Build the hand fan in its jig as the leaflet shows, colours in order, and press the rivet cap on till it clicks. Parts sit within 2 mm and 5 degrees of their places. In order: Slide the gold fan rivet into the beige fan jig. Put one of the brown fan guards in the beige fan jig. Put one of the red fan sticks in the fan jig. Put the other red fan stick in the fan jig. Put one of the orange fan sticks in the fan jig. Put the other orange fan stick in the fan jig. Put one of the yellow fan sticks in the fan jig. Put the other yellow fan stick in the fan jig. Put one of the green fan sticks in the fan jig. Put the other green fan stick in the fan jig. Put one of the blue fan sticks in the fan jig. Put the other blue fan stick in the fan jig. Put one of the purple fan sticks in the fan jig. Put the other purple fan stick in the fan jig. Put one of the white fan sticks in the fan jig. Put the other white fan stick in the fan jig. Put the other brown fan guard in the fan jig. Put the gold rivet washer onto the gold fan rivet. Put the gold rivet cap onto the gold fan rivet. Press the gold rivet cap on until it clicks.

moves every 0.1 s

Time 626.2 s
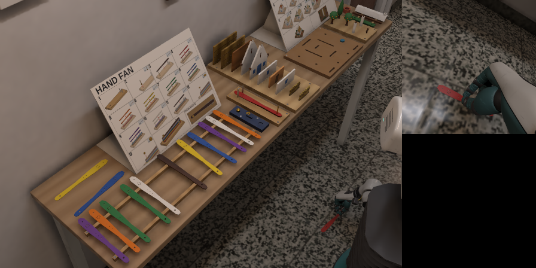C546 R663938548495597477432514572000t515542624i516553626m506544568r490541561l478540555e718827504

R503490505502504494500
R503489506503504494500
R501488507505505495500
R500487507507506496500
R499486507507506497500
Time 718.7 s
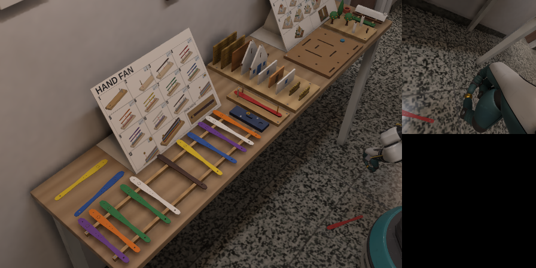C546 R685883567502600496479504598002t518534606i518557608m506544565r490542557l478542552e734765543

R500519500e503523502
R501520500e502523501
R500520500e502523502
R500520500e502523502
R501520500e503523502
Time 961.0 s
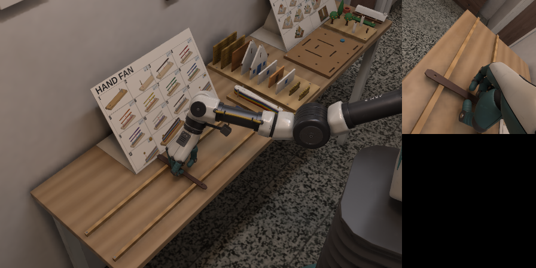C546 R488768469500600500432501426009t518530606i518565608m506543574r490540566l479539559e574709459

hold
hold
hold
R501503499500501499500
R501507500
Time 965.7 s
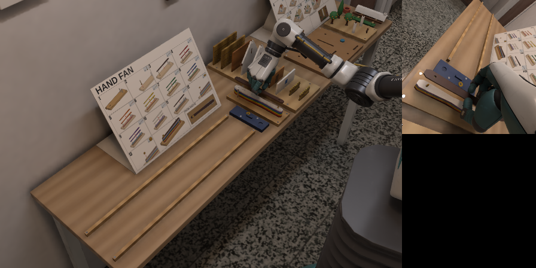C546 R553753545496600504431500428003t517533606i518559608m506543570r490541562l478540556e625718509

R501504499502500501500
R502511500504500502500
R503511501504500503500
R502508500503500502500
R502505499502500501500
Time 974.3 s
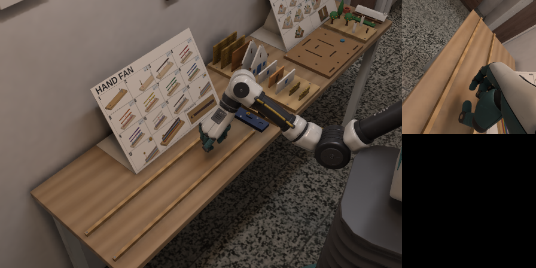C546 R511756484491599511431502427011t517528606i517566608m506543574r490540566l479539559e593730459

hold
R500498499
hold
B501500501
B506498509
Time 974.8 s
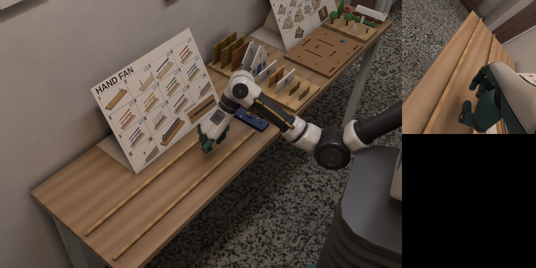C546 R510756483491599511432501427011t517528606i517566608m506543574r490540566l479539559e593729458

B515495521
B521494529
B520494525
B511497514
hold
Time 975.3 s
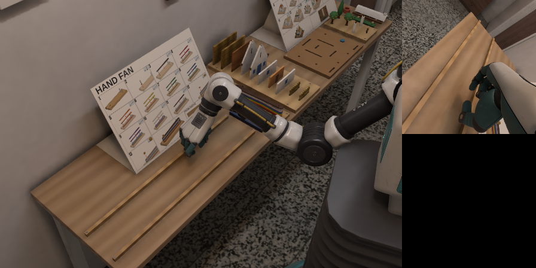C546 R497757481491599510437502422011t517528606i517566608m506543574r490540566l479539559e582729461

hold
hold
hold
hold
hold
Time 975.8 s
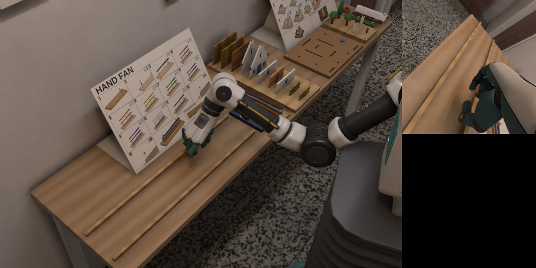C546 R499756480490599510437501422011t517528606i517566608m506543574r490540566l479539559e583729460

hold
hold
hold
hold
R505499505499505500500
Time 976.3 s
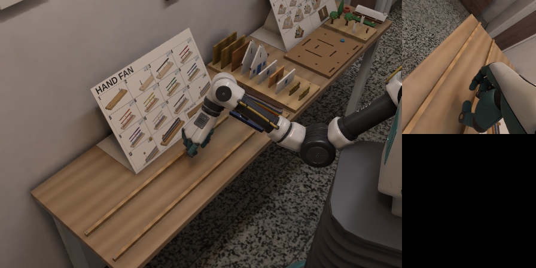C546 R499756480490599510437501423011t517528606i517566608m506543574r490540566l479539559e583730460

R510500513498510499500
R517502521497512499500
R522503527497512500500
R528504535497513500500
R532504541497513500500
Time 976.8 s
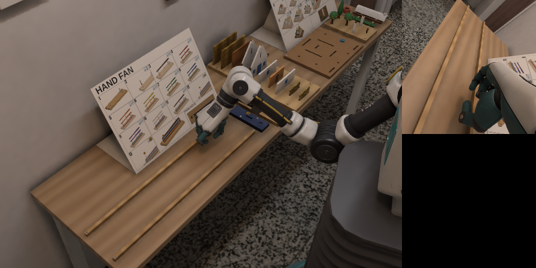C546 R510758494493600507421498439011t517528606i517566608m506543574r490540566l479539559e593735469

R535505544497512500500
R536505545497512500500
R536505545497512500500
R536505545497513500500
R535506544497513501500
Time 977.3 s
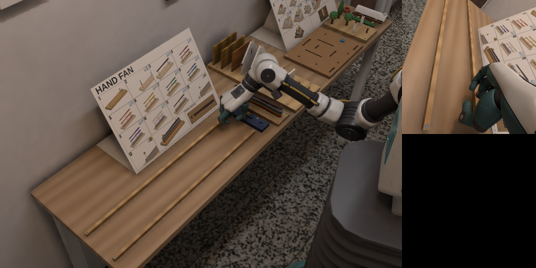C546 R528762518493600502409495458011t517528606i517566608m506543574r490540566l479539559e617737492

R534506543498512501500
R530506538498512501500
R524506530497512501500
R518507522497513501500
R512506514498512501500
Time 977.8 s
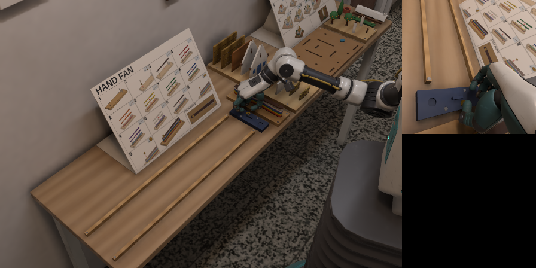C546 R541766535492600499402492480011t517528606i517566608m506543574r490540566l479539559e638729507

R506504506499507501500
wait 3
R500498499
hold
R499498499
hold
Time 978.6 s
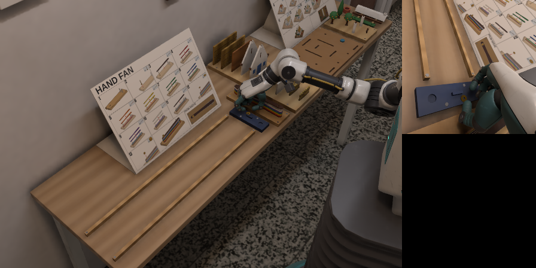C546 R542767536491600499402491484011t517528606i517566608m506543574r490540566l479539559e641729508

hold
hold
R500504499
R500508499
R500509499
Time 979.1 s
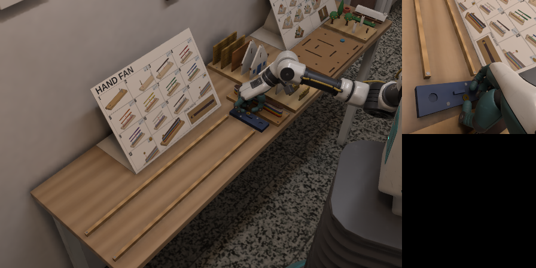C546 R542769536491600498402491484011t517528606i517566608m506543574r490540566l479539559e640730507

R500506499
R501503499
R501500499
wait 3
Rt501504501i501495500
hold
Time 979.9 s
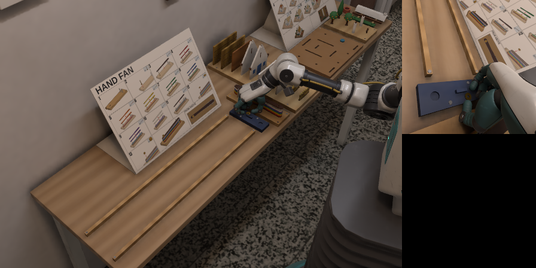C546 R542771536491600499402491484010t517529606i518565608m506543574r490540566l479539559e640730506

Ri500495500
Rt500503500i500495500
Ri500495500
Rt500502500i501495500
R499500499t500503500i501495500
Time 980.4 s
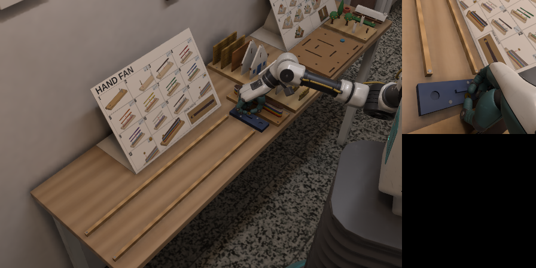C546 R542771536491600499402491484002t517533606i518557608m506543574r490540566l479539559e640730506

Rt500500499i500498499
Rt501502498i501497497m500501498r500500497l500500498
Rt501503498m500500497
Rt501504499i501496498m500500497r500500497l501500497
Rm500500497r500500497
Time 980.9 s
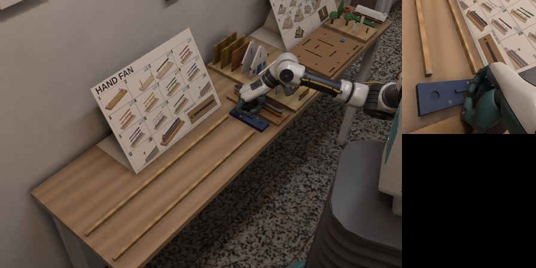C546 R542771536491600499402491484002t518534606i519557608m506543571r490540563l479539557e640730506

Rm500500497r500500497l501500498
Rm500500497r500500497l500500498
R500499498
R500496498m500500497r500501498l500501498
R501491499
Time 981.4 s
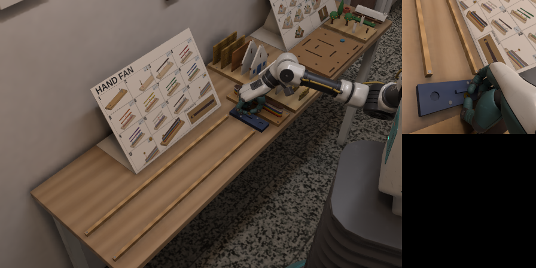C546 R542770536491600498402491484002t518534606i519557608m506543567r491540560l479539554e640730506

R501485499500496500500
R502480499500491500500m500501499r499501498l500501499
R506473499500487500500
R513470499500485500500
R528477498500486500500
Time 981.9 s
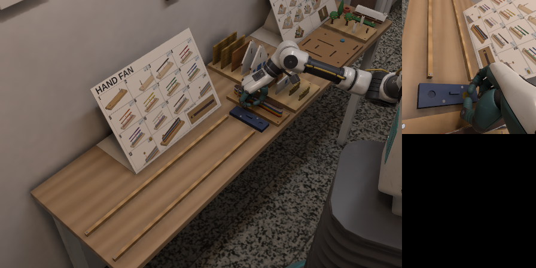C546 R545760536492600497406491468002t518534606i519557608m506544565r490541558l479541553e643722514

R542487496500487500500
R544493495500486500500
R537496496499485500500
R527498497499485500500
R519499498500486500500
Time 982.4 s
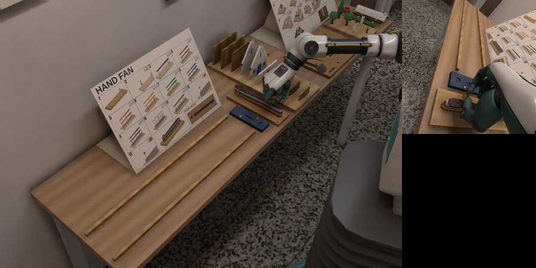C546 R564756534492600495417491445002t518534606i519557608m506544565r490541558l479541553e660694528

R510499498500490500500
R504499499
hold
hold
R500498499500499500500
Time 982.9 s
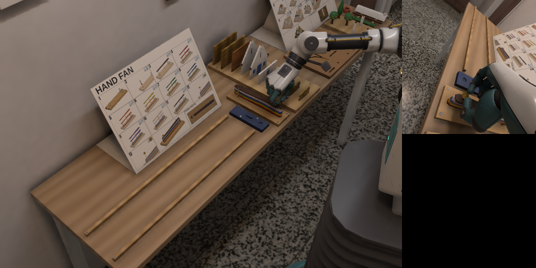C546 R567757534493600495422491438002t518534606i519557608m506544565r490541558l479541553e660691529

hold
R499499499500500499500
R497503501499501495500
R496506502499501492500
R497506501
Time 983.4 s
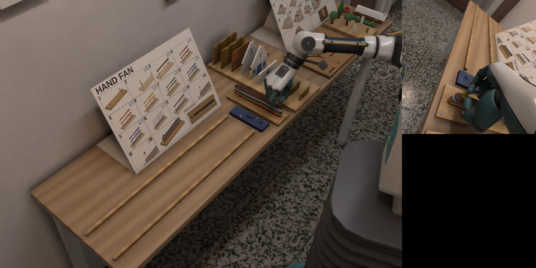C546 R566758535499600493422495438002t518534606i519557608m506544565r490541558l479541553e657701526

R499504500
R500503499
R500503499
R500502499
R500502499t500504498i500495498r500501500
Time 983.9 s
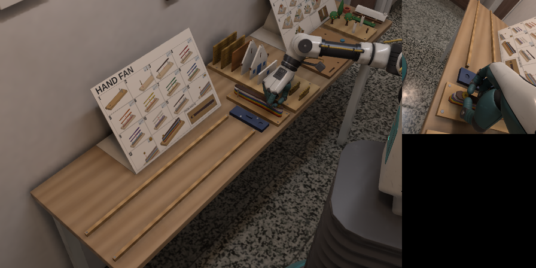C546 R566760535500600493422496438002t518534606i519556608m506544565r490541557l479541553e656705525

Rl500500499
hold
hold
R500498499
R500494499
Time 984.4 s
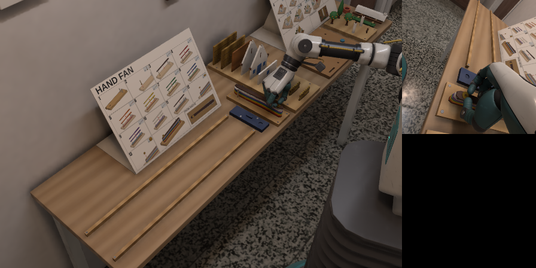C546 R566760535500600494422496438002t518534606i518556608m506544565r490542557l478541552e655705525

R500490499
R500488499
R500491498
R500495498
hold
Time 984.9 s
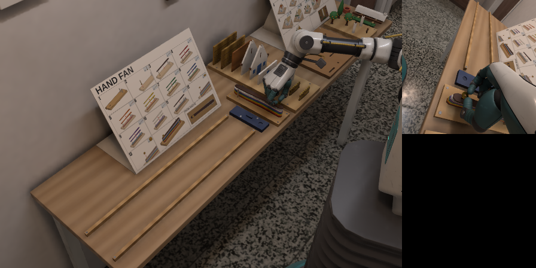C546 R566757535500600494422496438002t518534606i518556609m506544565r490542558l478541552e656701527

hold
R500502500
R500505500
R500505500
R500504500
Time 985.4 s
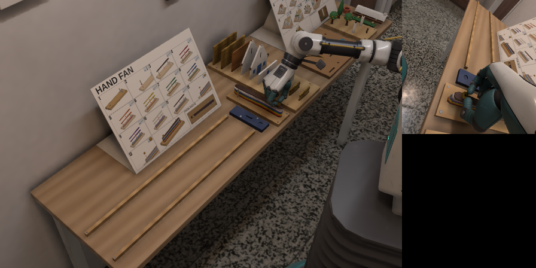C546 R566759535500600493422496438002t518534606i518556609m506544565r490542558l478541552e656703526

R500504499
R500503499
R500502499
R500502499
Rt500503499i501497499
